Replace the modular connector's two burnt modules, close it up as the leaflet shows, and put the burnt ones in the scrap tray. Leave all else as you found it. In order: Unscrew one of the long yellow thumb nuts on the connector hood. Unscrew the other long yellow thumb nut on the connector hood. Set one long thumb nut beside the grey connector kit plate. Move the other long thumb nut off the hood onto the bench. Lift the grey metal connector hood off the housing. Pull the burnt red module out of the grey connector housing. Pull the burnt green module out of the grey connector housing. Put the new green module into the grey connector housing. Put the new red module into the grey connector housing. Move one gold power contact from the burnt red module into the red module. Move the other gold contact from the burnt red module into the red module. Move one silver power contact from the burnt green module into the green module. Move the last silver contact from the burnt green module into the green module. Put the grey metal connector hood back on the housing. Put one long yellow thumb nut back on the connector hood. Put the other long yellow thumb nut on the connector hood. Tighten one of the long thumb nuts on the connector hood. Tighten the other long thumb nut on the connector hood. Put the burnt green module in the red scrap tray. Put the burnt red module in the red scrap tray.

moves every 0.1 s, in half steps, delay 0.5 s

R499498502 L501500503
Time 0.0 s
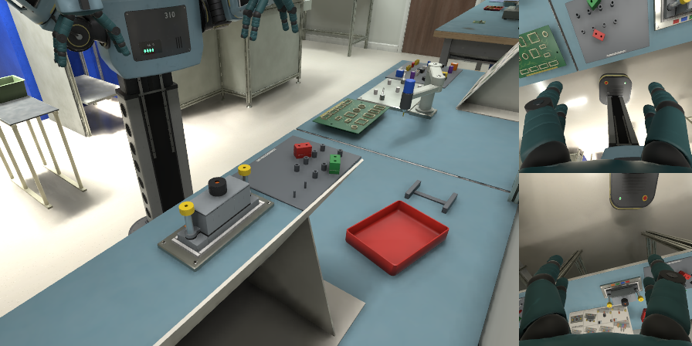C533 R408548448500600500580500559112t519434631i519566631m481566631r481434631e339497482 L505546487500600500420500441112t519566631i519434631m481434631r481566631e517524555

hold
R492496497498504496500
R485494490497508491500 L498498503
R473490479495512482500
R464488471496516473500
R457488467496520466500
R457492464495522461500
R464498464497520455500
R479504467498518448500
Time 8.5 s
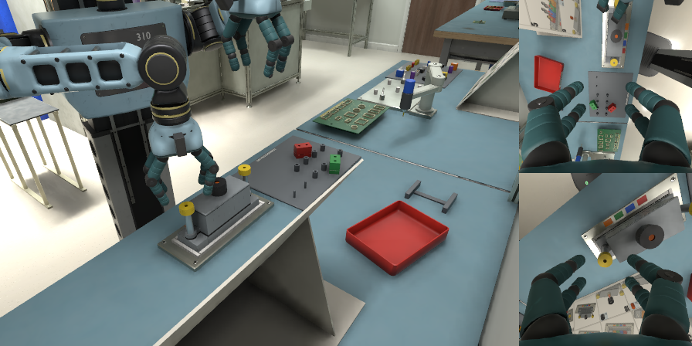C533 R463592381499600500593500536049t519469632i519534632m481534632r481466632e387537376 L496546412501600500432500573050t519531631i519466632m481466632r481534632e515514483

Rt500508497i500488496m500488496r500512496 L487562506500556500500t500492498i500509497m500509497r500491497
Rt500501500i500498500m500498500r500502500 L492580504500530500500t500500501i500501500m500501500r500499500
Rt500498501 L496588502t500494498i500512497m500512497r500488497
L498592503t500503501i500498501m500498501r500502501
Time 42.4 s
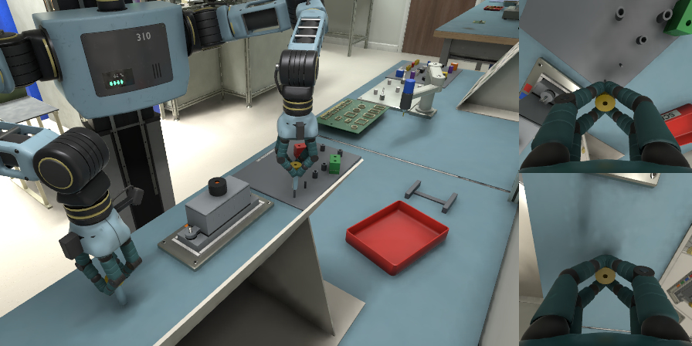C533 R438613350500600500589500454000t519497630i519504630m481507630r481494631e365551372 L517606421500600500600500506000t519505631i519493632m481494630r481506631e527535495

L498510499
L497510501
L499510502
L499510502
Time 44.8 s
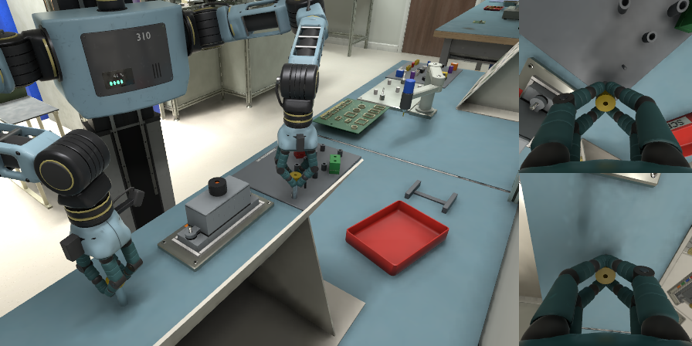C533 R438614349500600500589500454000t519497630i519504630m481507630r481495631e365551372 L517612420499600500600501506012t518514631i519486631m481486631r481514631e527537494

L498488503
L496474502t500506500i500493500m500493500r500506500
L490454501500504500500t500518500i500481500m500482500r500518500
L477440502500508500500t500527500i500472500m500473500r500527500
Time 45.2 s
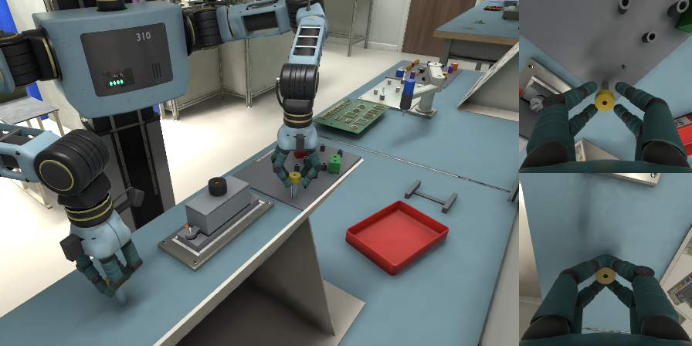C533 R438614349500600500589500454000t519497630i519504630m481507630r481495631e365551372 L517612420499600500600501506023t518520631i519481631m481481631r481520631e527537494

L450444500500520500500i500478500m500478500
L421460495500532500500
L396480483501544498500
L381492469500552500500
L379498450500556500500
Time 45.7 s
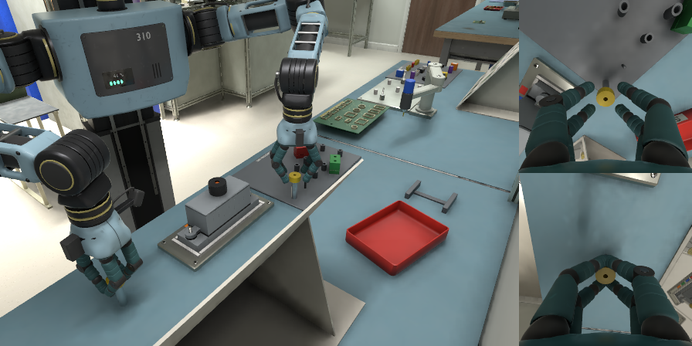C533 R438614349500600500589500454000t519497630i519504630m481507630r481495631e365551372 L516607420499600500600501504046t518532631i519470631m481470631r481530631e527534495

L385500435499558502500r500501500e450496402
L401500422499554502500
L416498417499550502500
L440498431499538502500
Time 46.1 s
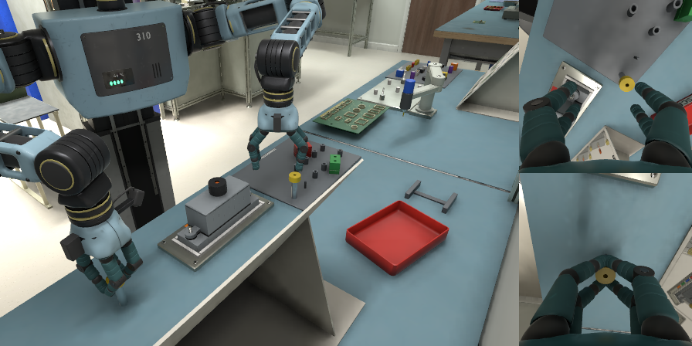C533 R438614350500600500589500454000t519497630i519504630m481507630r481495631e365551372 L502601418500600500599500484079t518548631i519453631m481453631r481547631e524531488

L463498451497526501500
L483500474
L495500489
hold
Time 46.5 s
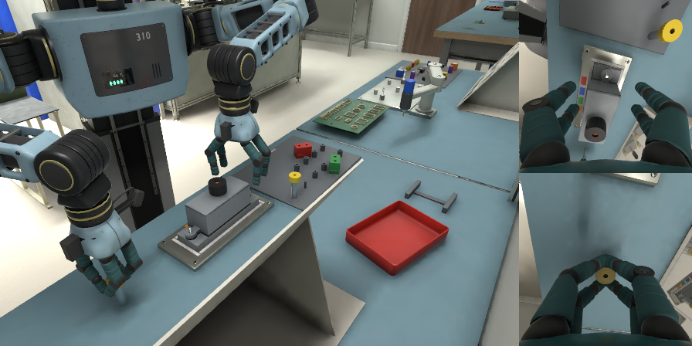C533 R438614349500600500589500454000t519497630i519504630m481507630r481495631e365551372 L481601404500600501585500448080t518548631i519452631m481452631r481548631e515531471

hold
hold
hold
hold
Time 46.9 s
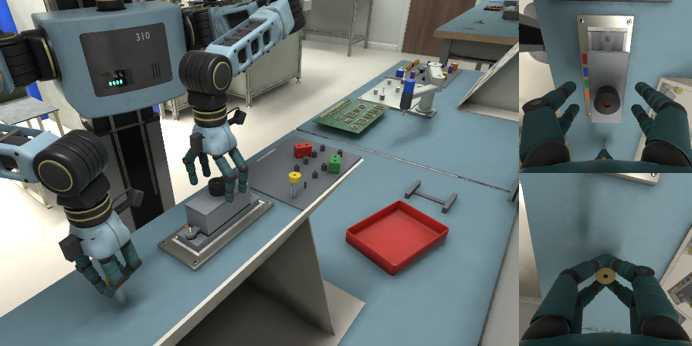C533 R438614349500600500589500454000t519497630i519504630m481507630r481495631e365551372 L476601397500600500579500438080t518548631i519452631m481452631r481548631e510532465

L502498504
hold
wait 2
L501514503
L501526503
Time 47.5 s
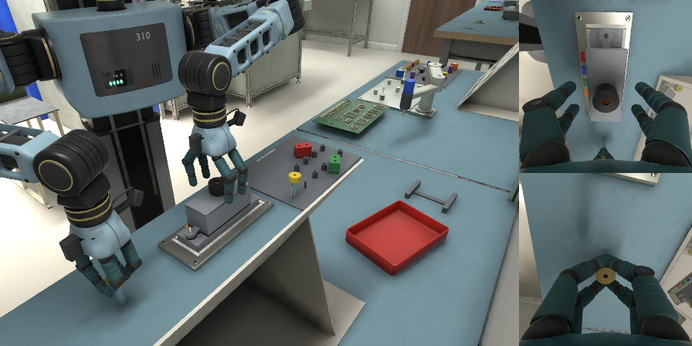C533 R438614349500600500589500454000t519497630i519504630m481507630r481495631e365551372 L476601397500600500579500438080t518548631i519452631m481452631r481548631e510532465

L501536503
L501536503t500494500i500505500m500506500r500494500
L501530503t500488500i500511500m500512500r500488500
L501522503500500500500t500488500i500511500m500512500r500488500
Lt500494500i500511500m500510500r500490500
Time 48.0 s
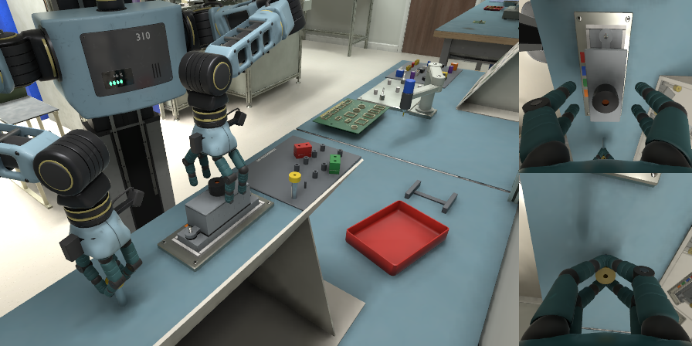C533 R438614349500600500589500454000t519497630i519504630m481507630r481495631e365551372 L476602397500600500579500438080t518548631i519452631m481452631r481548631e510533465

Lt500495500i500505500m500505500r500495500
Lt500499500i500501500m500501500r500499500
L501500503t500491499i500513498m500513498r500487498
Lt500483497i500526494m500526494r500474494
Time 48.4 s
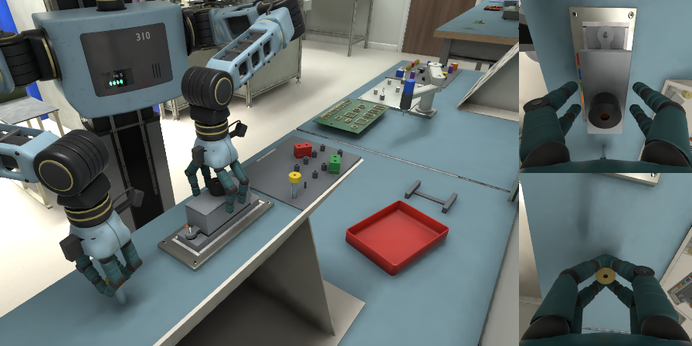C533 R438614349500600500589500454000t519497630i519504630m481507630r481495631e365551372 L476608397500600500579500439061t518538631i519461631m481462631r481539631e510536464

L501498503t500478494i500534489m500535489r500466489
L501488503i500533490m500533490r500468490
L501476503t500481495i500530491m500530491r500471491
L499456502t500484496i500527493m500527493r500474493
L501442503t500485497i500525494m500526494r500476494
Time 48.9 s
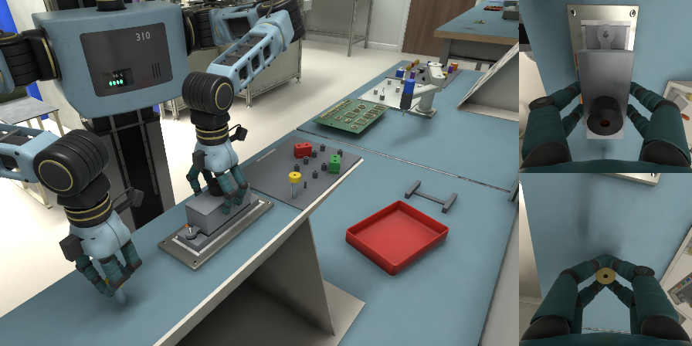C533 R438614349500600500589500454000t519497630i519504630m481507630r481495631e365551372 L476609397500600500579500439052t518534631i519465631m481465631r481534631e510536464

L511442505t500486497i500524494m500525494r500477494
L528456509
L559476516
L590488520
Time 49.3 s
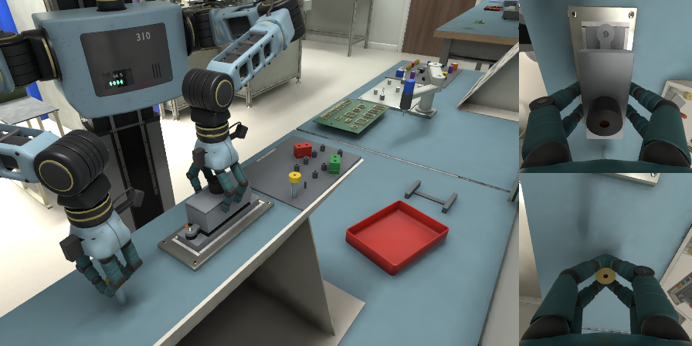C533 R438614349500600500589500454000t519497630i519504630m481507630r481495631e365551372 L476606397500600500579500439052t518533631i519466631m481465631r481533631e510535464

L619496527t500484497i500526493m500526493r500475493
L636498531
L643498531
L646498530501500498500
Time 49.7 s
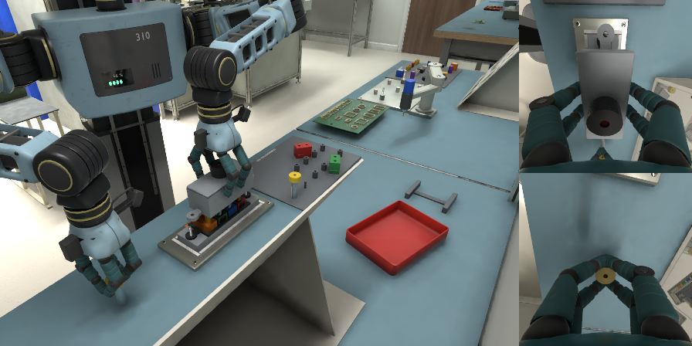C533 R438614349500600500589500454000t519497630i519504630m481507630r481495631e365551372 L481598398500600500579500438052t518533630i519466631m481465631r481533631e512532468

L646496530
L645498532
L636502531e512512518
L622512526t500485497i500525494m500526494r500476494e506512509
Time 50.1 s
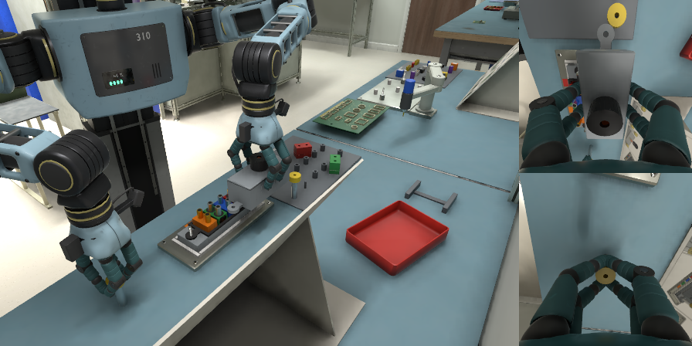C533 R438614349500600500589500454000t519497630i519504630m481507630r481495631e365551372 L504598403499600500579500438052t518533631i519466631m481466631r481533631e520534478

L594530522
L565550515
L533566508
L512572503
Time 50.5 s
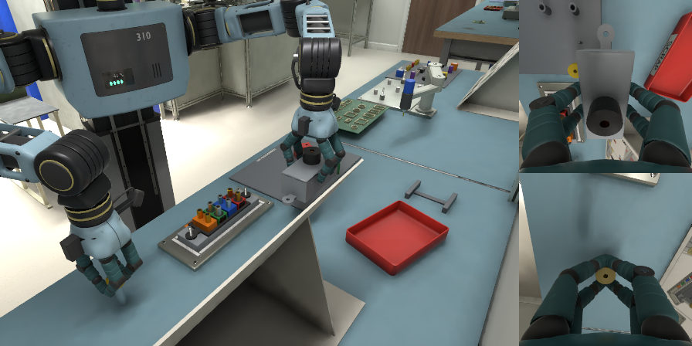C533 R438614349500600500589500454000t519497630i519504630m481507630r481495631e365551372 L530598408499600500579501438052t518533631i519466631m481466631r481533631e524536484

L499560502
L496542502
L496520502
hold
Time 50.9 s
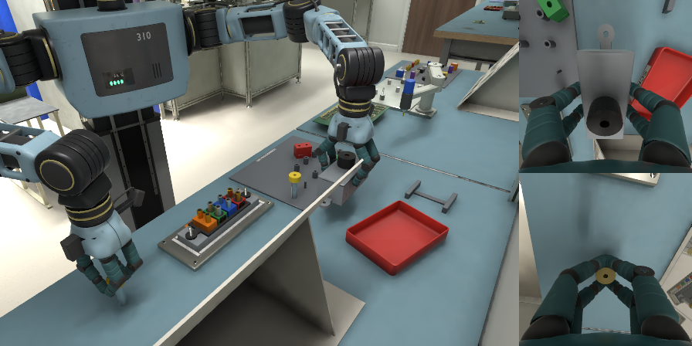C533 R438614349500600500589500454000t519497630i519504630m481507630r481495631e365551372 L544606411499600501579501438052t518533630i519466631m481466631r481533631e525540485

hold
hold
hold
hold
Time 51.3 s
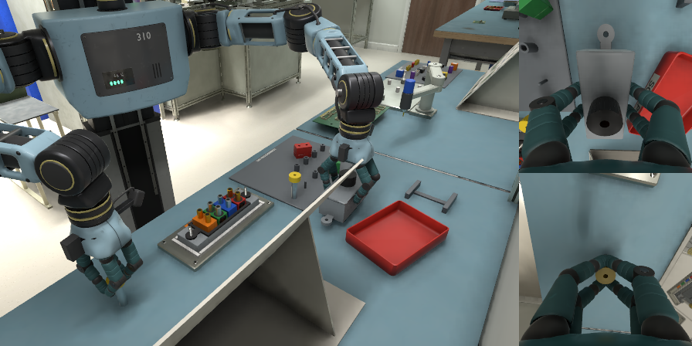C533 R438614349500600500589500454000t519497630i519504630m481507630r481495631e365551372 L544616411500600501579501438052t518533630i519466631m481466631r481533631e525544484

L497494501
L494494501
hold
L496496502
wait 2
L499506502499502502500
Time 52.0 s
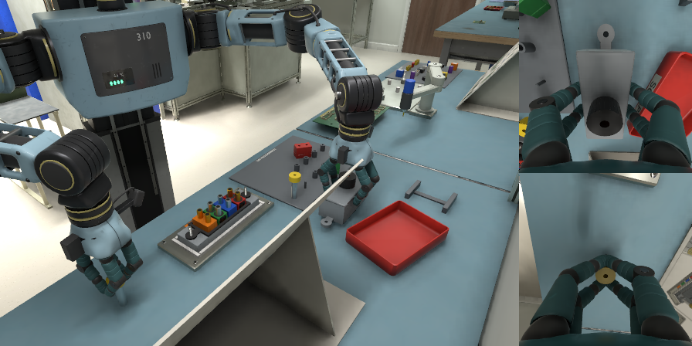C533 R438614349500600500589500454000t519497630i519504630m481507630r481495631e365551372 L544616411500600500579500438052t518533630i519466631m481466631r481533631e525544484

L501514503
L501514503
L498512503t500489498i500519496m500520496r500481496
Lt500496499i500507499m500507499r500494499
Lt500501500i500499500m500499500r500501500
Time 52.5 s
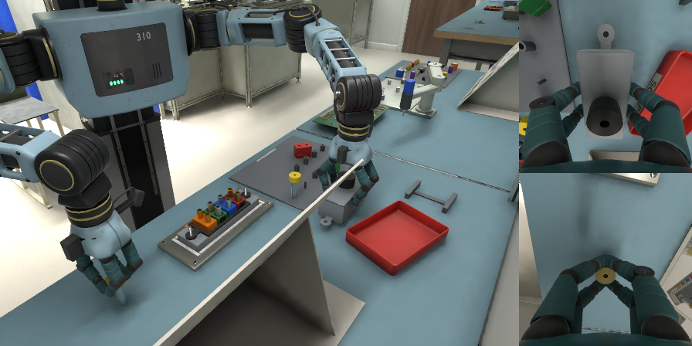C533 R438614349500600500589500454000t519497630i519504630m481507630r481495631e365551372 L544616411500600500579500438052t518533630i519466631m481466631r481533631e525545484

Lt500503500i500497500m500497500r500503500
Lt500504500i500495500m500495500r500504500
L499500502t500514500i500486500m500486500r500514500
Lt500512500i500489500m500489500
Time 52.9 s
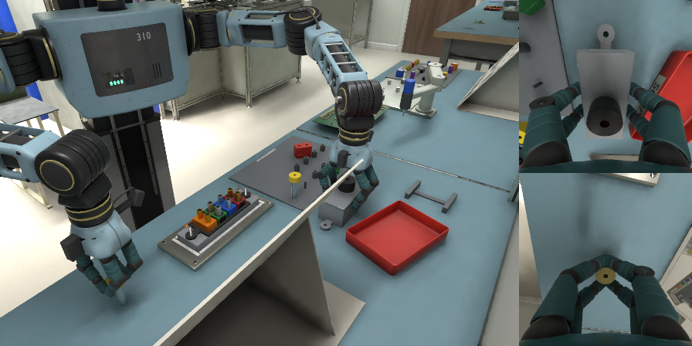C533 R438614349500600500589500454000t519497630i519504630m481507630r481495631e365551372 L544619411499600500578501438052t518534630i519465631m481465631r481534631e525546483

Lt500507500r500508500
hold
hold
L499496502
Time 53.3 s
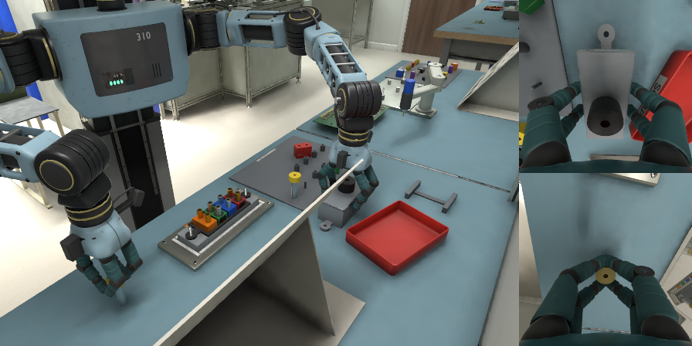C533 R438614349500600500589500454000t519497630i519504630m481507630r481495631e365551372 L544619411499600500578501438061t518538630i519461631m481461631r481538631e525546483

L499488502
L498474503
L496452502
L492434502500504500500
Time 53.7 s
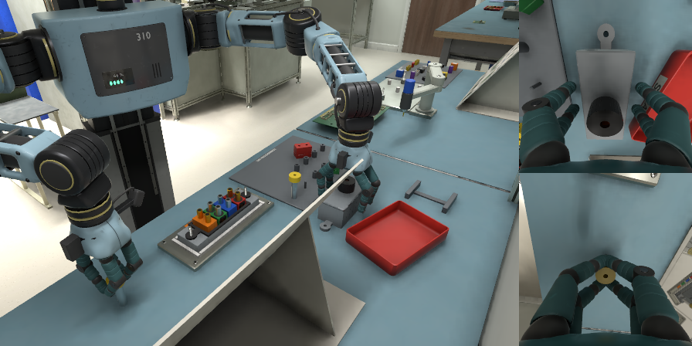C533 R438614349500600500589500454000t519497630i519504630m481507630r481495631e365551372 L544619411499600500578501438080t518548631i519452631m481452631r481548631e525546483

L473432501500520500500
L445442499500538500500
L410464495500564500500
L382482493502586501500t500493500i500506500m500506500r500494500
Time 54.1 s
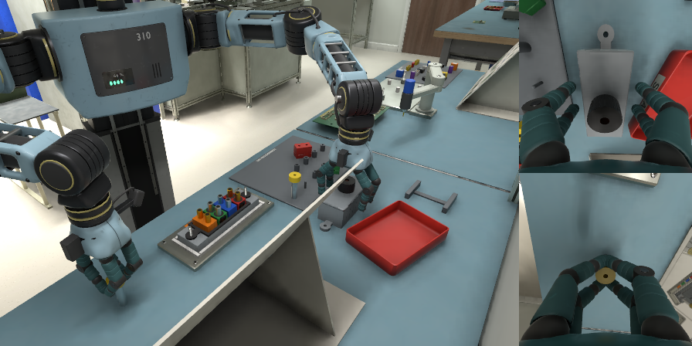C533 R438614349500600500589500454000t519497630i519504630m481507630r481495631e365551372 L544616411499600500578500438080t518548631i519452631m481452631r481548631e525544484

L360494493502602501500t500487500i500512500m500512500r500488500e491486484
L350498491500610500500t500487500i500512500m500512500r500488500
L344498492500614500500t500487500i500512500m500512500r500488500
L346500493502612501500t500488500i500512500m500512500r500488500
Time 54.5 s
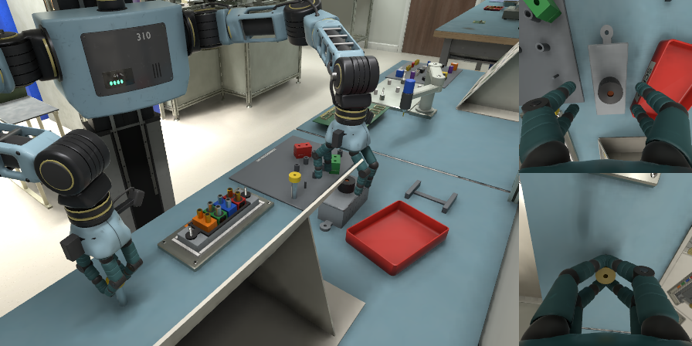C533 R438614349500600500589500454000t519497630i519504630m481507630r481495631e365551372 L538605410500600499568500427080t518548631i519452631m481452631r481548631e525539486

L355502494501606503500t500488500i500512500m500512500r500488500
L372506494501594503500t500489500i500512500m500512500r500488500
L401510496499572502500t500489500i500513500m500512500r500487500
L433516499499548502500t500496500i500512500m500512500r500488500
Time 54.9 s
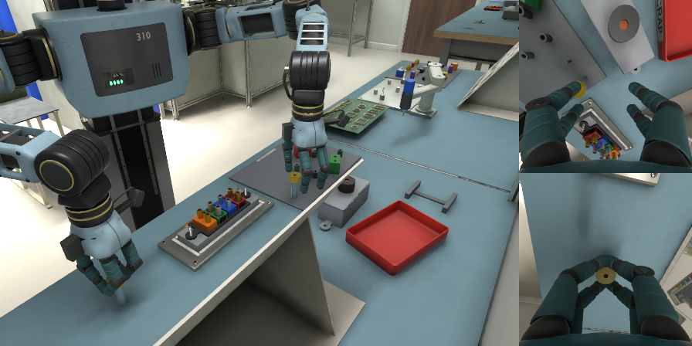C533 R438614349500600500589500454000t519497630i519504630m481505629r481497630e365551372 L514604408501600500512500401057t518535631i519463631m481462631r481537631e524537483

L466514501499526502500t500496500i500506500m500505500r500494500
Lt500497501i500505500m500505500r500496500
Lt500494498i500508497m500508497r500492497
L499498502t500498500i500502500m500503500r500498500
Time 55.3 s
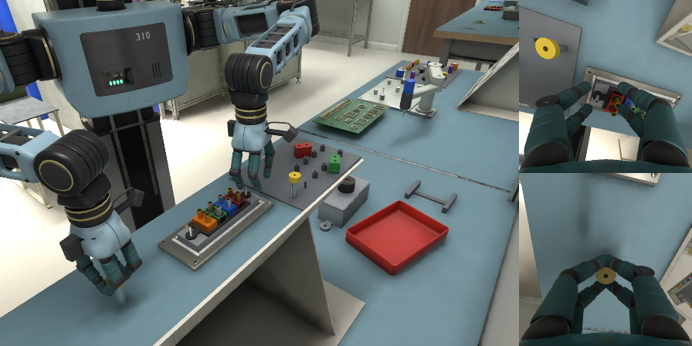C533 R438614349500600500589500454000t519497630i519504630m481505629r481497630e365551372 L489604407501600500451501413028t518520631i519476631m481476631r481524631e519537475

hold
L499500502m500498501r500502501
L501508503500498500500
L501516503
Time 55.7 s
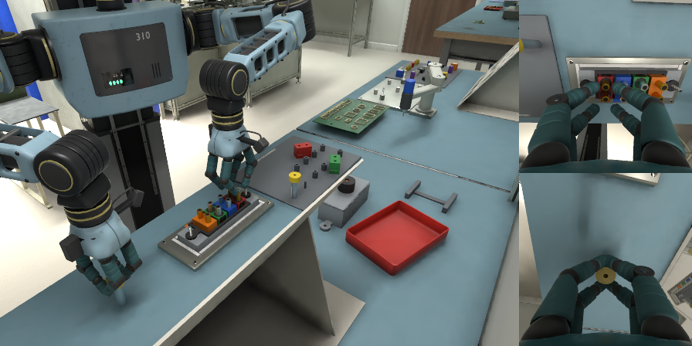C533 R438614349500600500589500454000t519498630i519504630m481504629r481497630e365551372 L483606406500600500438500422013t518515631i519486631m481485631r481515631e518538473

L501520503502498501500
L501520503
L501518503
L501512503t500495500i500505500m500505500r500495500
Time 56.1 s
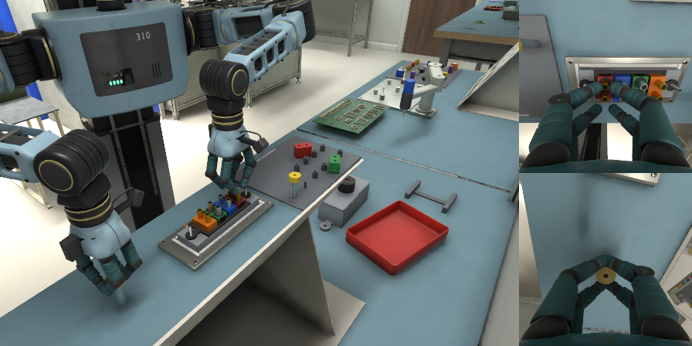C533 R438614349500600500589500454000t519498630i519504630m481504629r481498630e365551372 L483606406500600500438500422010t518513631i519487631m481487631r481513631e518539473

hold
Lt500495500i500506500m500505500r500495500
Lt500499500i500501500m500505500r500495500
Lt500498499i500503499m500502499r500498499
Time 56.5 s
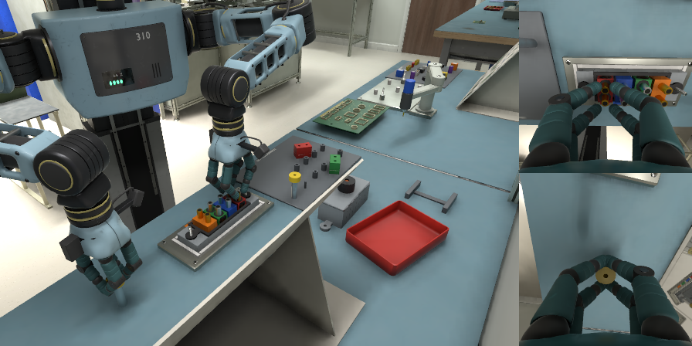C533 R438614349500600500589500454000t519498630i519504630m481504629r481498630e365551372 L483610406500600501439500421010t518513631i519487631m481487631r481513631e518540472

Lt500494497i500510495m500508496r500491496
Lt500490495i500516492m500513493r500486493
Lt500491496
L499496502i500513494
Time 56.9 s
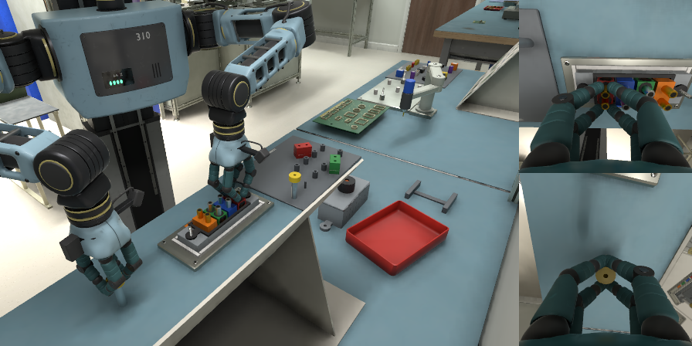C533 R438614349500600500589500454000t519498630i519504630m481504629r481498630e365551372 L483611406500600501439500421003t519509632i519491632m481491632r481509632e518541472

L499488502
L499476502
L501456503
L501440506e498470506
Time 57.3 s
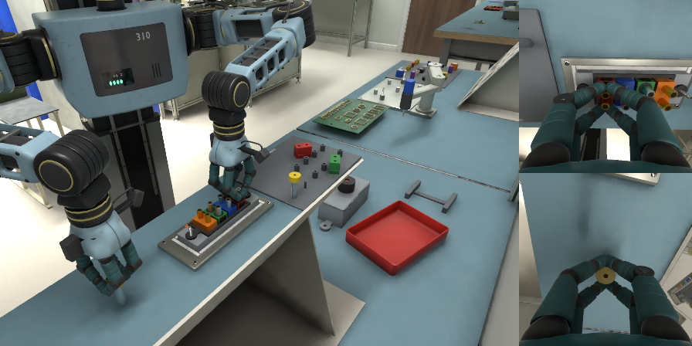C533 R438614349500600500589500454000t519498630i519504630m481504629r481498630e365551372 L483611406500600501439500421000t519507630i519493631m481493630r481507631e518541472

L503438517i500513494m500513494r500487493
L508446532t499491496i500515493m500515493r500485492
L519464558t499490496i500516492m500517492r500483491
L529482582t499490495i500517491m500518491
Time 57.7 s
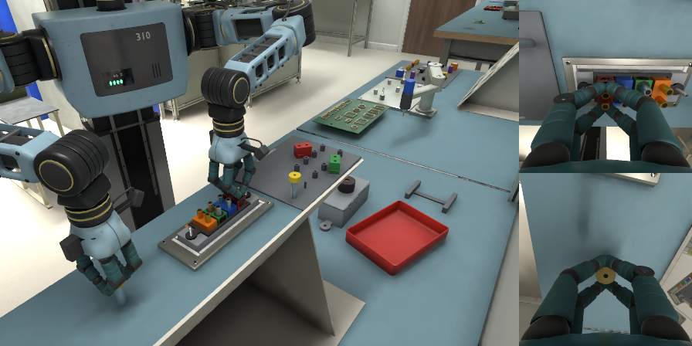C533 R438614349500600500589500454000t519497630i519504630m481504629r481498630e365551372 L483608406500600501439500421000t519507630i519493631m481493630r481507631e518539473

L538494605r500483490
L540502613t499490495m500517491r500483491
L535518605
L529534587
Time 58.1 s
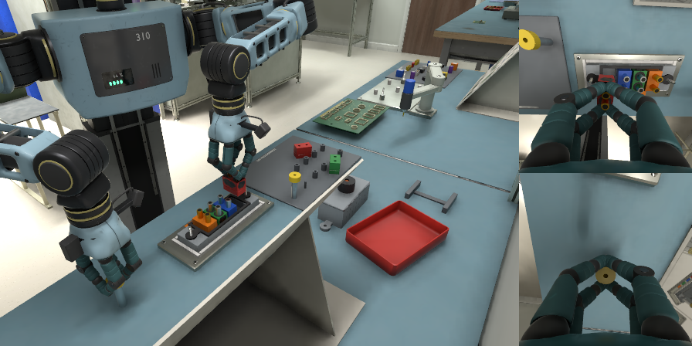C533 R438614349500600500589500454000t519498630i519504630m481504629r481498630e365551372 L484598411500600500439500421000t519506630i519494630m481493630r481506630e521534478

L519554558
L511564534e507522522
L503556517
L500538507
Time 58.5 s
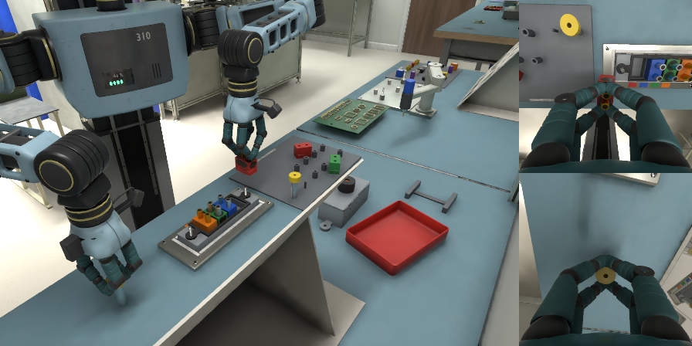C533 R438614350500600500589500454000t519497630i519504630m481504629r481498630e365551372 L491598429500600499439499421000t519506630i519495630m481493630r481506630e528535496

L498520503
hold
hold
L499498502
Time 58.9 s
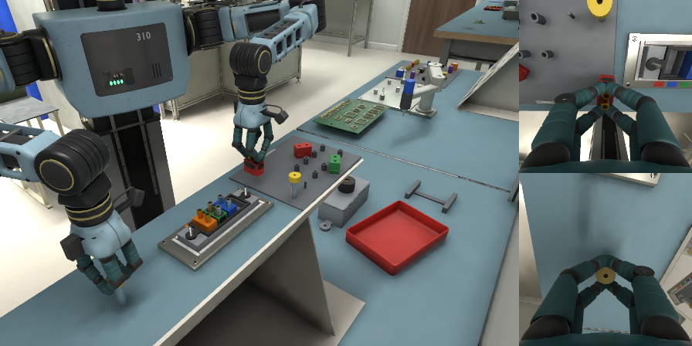C533 R438614349500600500589500454000t519498630i519504630m481504629r481497630e365551372 L494608437499600500439500421000t519506630i519495630m481493630r481506630e530539503

hold
L499500502
L499506502501492498500
L499514502503486499500
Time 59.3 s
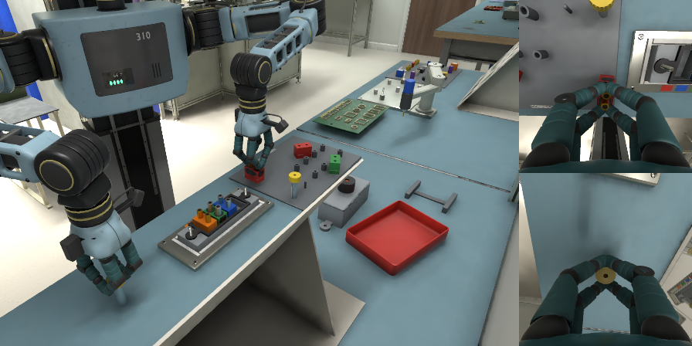C533 R438614349500600500589500454000t519497630i519504630m481504629r481497630e365551372 L494611437500600501439500421000t519506630i519495630m481493630r481506630e530540502

L499516502503486499500
L500512500
L499506502t499494497i500510494m500511494r500489494
Lt499503500i500499499m500500499r500500499
Lt499508501i500491500m500493500r500508500
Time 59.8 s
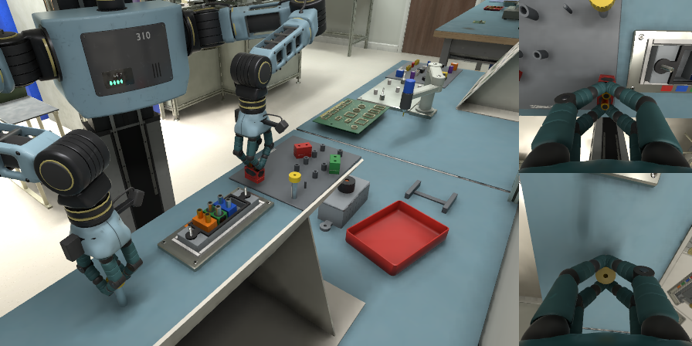C533 R438614349500600500589500454000t519497630i519504630m481504629r481497630e365551372 L494612437500600501441501420000t519506630i519495630m481493630r481506630e530541502

Lt499509501i500490501m500492501r500509501
Lt500507501i500491501m500492501r500509501
Lt500503501i500496501m500496501r500504501
Lt500500501m500499500
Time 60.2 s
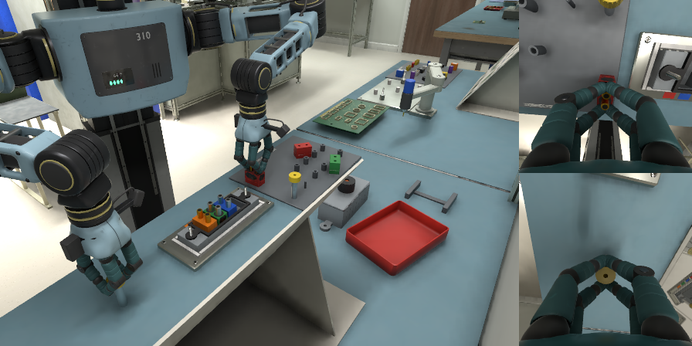C533 R438614349500600500589500454000t519497630i519504630m481504629r481497630e365551372 L494614437500600502445502417000t519507630i519494630m481493630r481506630e530541501

L501498503t500499500
L501490503
L499478502r500499500
L497456498
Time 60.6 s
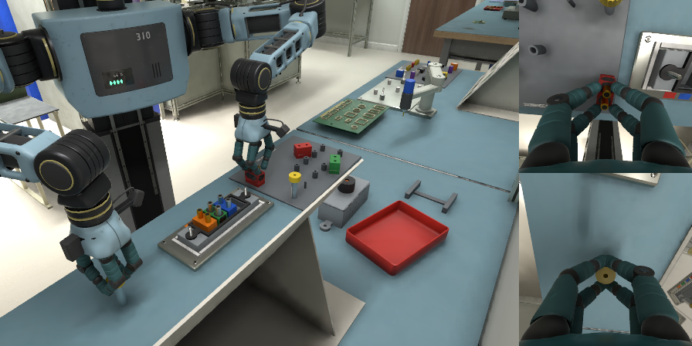C533 R438614349500600500589500454000t519498630i519504630m481504629r481498630e365551372 L494614437500600502445502417015t519516631i519485631m481485631r481515631e530541501

L494442491
L485440473498502499500
L474452449t500499500i500501500m500501500r500498500
L459470417500504500500t500496499i500507498m500507498r500493498e472476409
L447486392500506500500t500499500i500501500m500501500r500499500
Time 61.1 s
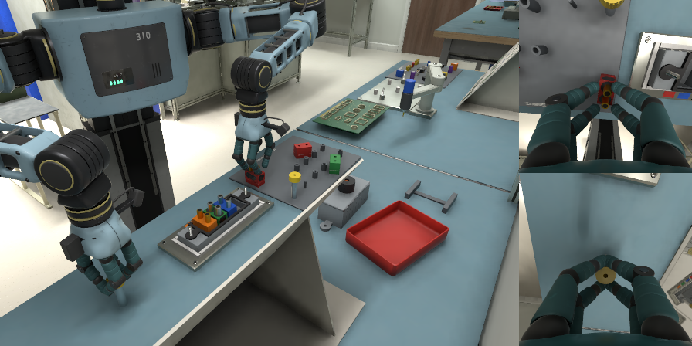C533 R438614349500600500589500454000t519497630i519504630m481504629r481497630e365551372 L494612437500600502445502417015t519515631i519484631m481484631r481516631e530540502

L440496378497506501500t500495498i500508497m500507497r500492497
L436500373496506499500t500500501i500499501m500499501r500502501
L439510382494506501500t500501501
L446518397496506499500t500502501r500504501
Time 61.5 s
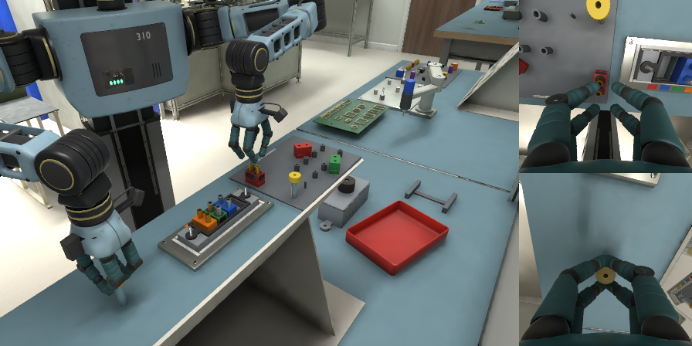C533 R438614350500600500589500454000t519497630i519504630m481504629r481497630e365551372 L490602429500600502443501418012t519514631i519486631m481486631r481513631e527536493

L460526423
L474526449496502499500
L488518475
L496508492
